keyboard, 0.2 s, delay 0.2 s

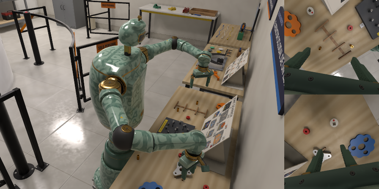R 238 819 617, 0 100 0, -80 0 -60, 46. L 429 746 1294, 0 100 0, -97 0 -23, 110. Base. Camera 968, 2 54 84, 100 -4 0

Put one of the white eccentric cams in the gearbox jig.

R> d2 f28 s18
